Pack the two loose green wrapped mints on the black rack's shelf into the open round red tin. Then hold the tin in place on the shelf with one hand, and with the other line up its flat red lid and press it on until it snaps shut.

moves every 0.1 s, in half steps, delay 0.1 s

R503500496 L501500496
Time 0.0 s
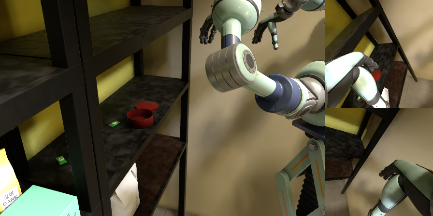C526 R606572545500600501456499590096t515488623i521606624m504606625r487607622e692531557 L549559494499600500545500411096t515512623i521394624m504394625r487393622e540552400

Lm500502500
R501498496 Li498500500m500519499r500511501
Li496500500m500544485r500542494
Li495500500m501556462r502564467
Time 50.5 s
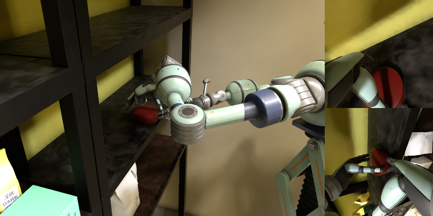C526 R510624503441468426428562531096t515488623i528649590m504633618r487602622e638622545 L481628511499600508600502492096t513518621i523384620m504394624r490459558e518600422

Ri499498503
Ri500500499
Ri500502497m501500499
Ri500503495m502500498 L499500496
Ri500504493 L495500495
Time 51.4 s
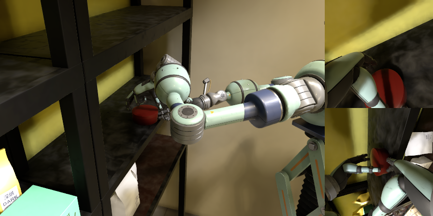C526 R510624503441468426428562531096t515488623i527648591m504633617r487602622e638622545 L480627511499600508600501492096t513519621i523384620m504395625r490459558e518600423

Ri500497504 L499490492500500498500t501499500
Ri500497504
hold
hold
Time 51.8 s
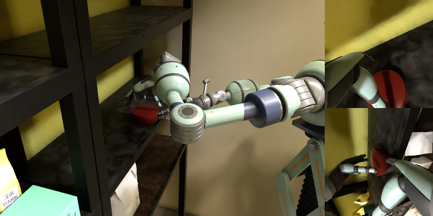C526 R510624503441468426428562531096t515488623i527645596m504633617r487602622e638622545 L480625511501600507600500492096t514518620i523384620m504394625r490459558e518600423

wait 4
Lt501490504i501513506m502505501r500501508
Lt501486504i501517506m502508501
Lt501484503i501518505m502511501
Lt500488500i500513501m501511500
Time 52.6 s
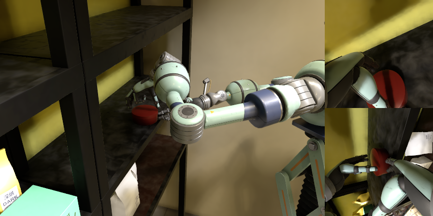C526 R510624503441468426428562531096t515488623i527644596m504633617r487602622e638622545 L480625511501600507600500492089t515504625i524400625m506401625r490460566e518600423

Lt500497500i500510500m500505500
Lt499497500i500504500m500504500
Lt500497500i501500500m500501500
Lt500486500i500503500m500505499r500500498
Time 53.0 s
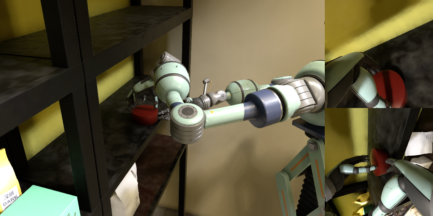C526 R510624503441468426428562531096t515488623i527644596m504633617r487602622e638622545 L480625511501600507600500492076t515499625i524408626m506408625r490460566e518600423

Lt500499500i500502500m500502500r499500500
Lt500501500
L501502494r500500501
L501506494t500502500
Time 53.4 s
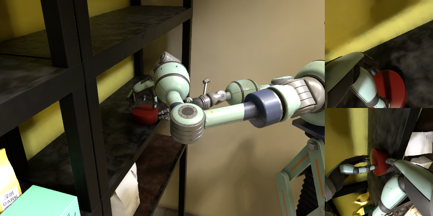C526 R510624503441468426428562531096t515488623i527644597m504633617r487602622e638622545 L480625511501600507600500492070t515495625i524410626m506410625r489460566e518600423

R507494491 L503510494
R506494491e498516488 L503510494
R503494492e496514487 L501510494
R501492492e496512487 L501512494
